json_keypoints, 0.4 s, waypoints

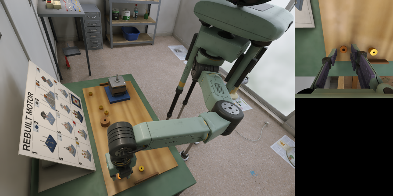R 839 56 50, -1 0 -100, -93 37 1, 36. Base. Camera 975 207 646, -58 -42 -69, -68 72 14
{"arm": {"points": [840.3, 55.8, 170.5, 865.4, 45.2, 50.3, 813.4, 66.0, 50.7]}, "base": [0.0, 0.0, 0.000]}

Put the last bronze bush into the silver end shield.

{"arm": {"points": [839.6, 54.8, 160.6, 865.7, 44.6, 40.6, 813.8, 65.3, 40.6]}, "base": [-0.3, -0.1, 0.000]}
